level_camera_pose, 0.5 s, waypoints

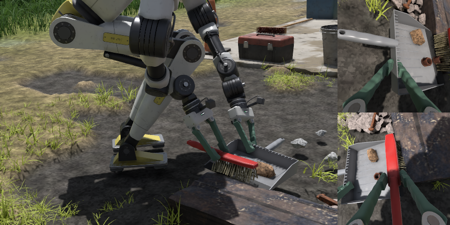R 135 582 1295, 46 84 -29, -66 10 -75, 35. L 270 641 1446, 18 78 -60, -72 -31 -62, 2. Camera 724, -2 32 95, 100 6 0
R534645574546584471434510425035 L567660612518578440428469438002

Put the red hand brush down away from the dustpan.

R538639579546584472435510425026 L566660610517577438428467439000
